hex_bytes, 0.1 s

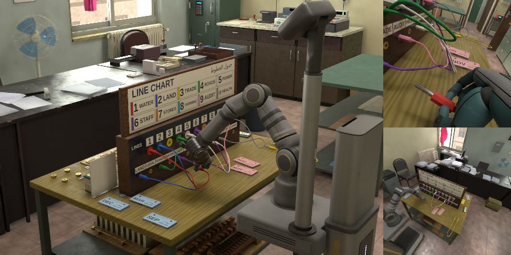R 31 870 2000, -31 87 39, 79 1 62, 2, tips 15 29 89, 15 49 91, 6 38 53. Base. Camera 942, 0 32 95, 100 1 0

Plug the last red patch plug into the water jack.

8807CF84D8947C17A7FFF800800800800800800800800800800800800
